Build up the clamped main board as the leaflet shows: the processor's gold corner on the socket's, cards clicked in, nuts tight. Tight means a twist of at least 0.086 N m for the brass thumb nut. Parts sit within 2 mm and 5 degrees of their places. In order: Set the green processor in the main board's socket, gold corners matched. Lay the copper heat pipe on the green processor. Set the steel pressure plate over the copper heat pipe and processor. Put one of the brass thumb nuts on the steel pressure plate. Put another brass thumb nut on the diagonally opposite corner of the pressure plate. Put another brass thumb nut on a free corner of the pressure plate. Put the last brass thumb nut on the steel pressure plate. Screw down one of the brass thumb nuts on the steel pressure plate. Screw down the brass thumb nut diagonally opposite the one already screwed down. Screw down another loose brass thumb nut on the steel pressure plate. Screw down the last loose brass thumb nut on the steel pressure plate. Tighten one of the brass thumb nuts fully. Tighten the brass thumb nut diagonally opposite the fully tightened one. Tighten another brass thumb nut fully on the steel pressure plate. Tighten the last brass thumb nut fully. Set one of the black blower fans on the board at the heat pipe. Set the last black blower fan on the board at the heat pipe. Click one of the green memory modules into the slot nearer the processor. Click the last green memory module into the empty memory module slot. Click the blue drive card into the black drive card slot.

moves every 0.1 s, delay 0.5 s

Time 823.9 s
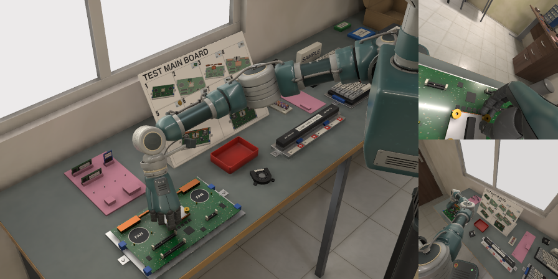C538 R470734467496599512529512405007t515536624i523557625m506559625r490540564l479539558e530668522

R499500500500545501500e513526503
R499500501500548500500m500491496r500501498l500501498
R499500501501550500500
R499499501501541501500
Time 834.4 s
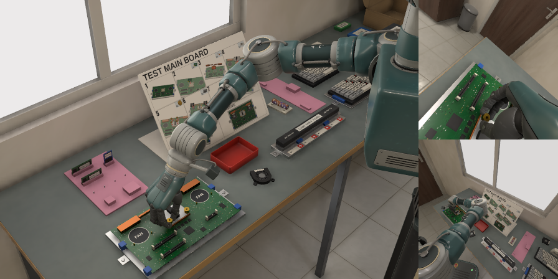C538 R470734467504600507425508434006t514536624i524557625m506557624r490541559l479540553e535661543

Rm500499500r499501500l500501500
R499499500501498500500t501507498i499498499
R499499500501495500500t499500500i500501500m500501500r500499500l500499500
R499497500501485500500t500499500r501499500l500499500
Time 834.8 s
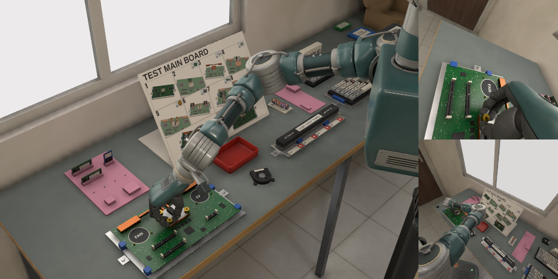C538 R470734466506600503403506477006t514535624i524557625m506556623r490542556l478541551e537670540

R500495500501470499500t500499500i500502500m500502500
R501496500500461499500t500499499i500502500m500503500e497483508
R501498500500460500500i500502500
R501499499500460500500
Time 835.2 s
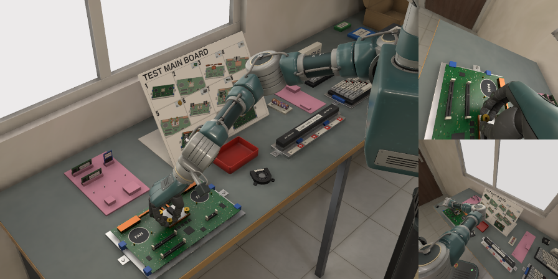C538 R470734466506600504403507477007t514534624i524557625m506555624r490543556l478542551e536669540

R502500498501460500500
R502500498500461500500
R502500499500459499500
R502500500501455499500
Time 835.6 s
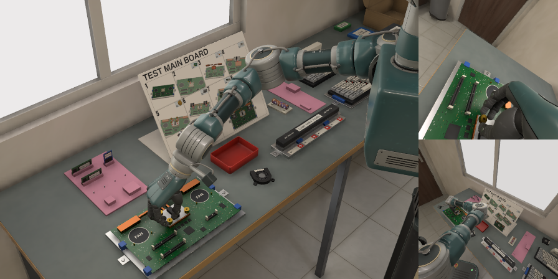C538 R469733467505600507418508444011t514532624i524559625m506557624r491542556l478541551e536665543

R502500499501452500500
R502501499500450501500
R502502499500456500500
R502501499500471500500
